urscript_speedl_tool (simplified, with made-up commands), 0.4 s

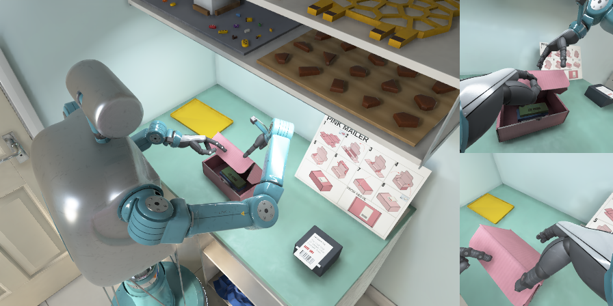R 63 945 911, -62 79 2, 49 36 79, 96, tips 15 -12 123, 21 105 125, 4 106 125. L -98 979 894, 54 64 -54, -75 8 -65, 0, tips 33 -78 95, 30 -112 121, 6 -40 64. Base. Camera 1962, -2 73 69, 100 3 0

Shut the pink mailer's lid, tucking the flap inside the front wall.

right: speedl(in_tool([0.018, 0.055, 0.028, 0.23, 0.68, 0.69]), a=5)
right: rq_move(0)
right: set_thumb([0.000, 0.000, 0.000])
right: set_index([0.000, 0.000, 0.000])
right: set_middle([0.000, 0.000, 0.000])
left: speedl(in_tool([-0.018, 0.025, 0.020, 0.07, 0.00, -0.01]), a=5)
left: rq_move(255)
left: set_thumb([0.000, 0.000, 0.000])
left: set_index([-0.003, 0.000, 0.003])
left: set_middle([0.000, 0.000, 0.000])
set_base([0.000, 0.000, 0.000])
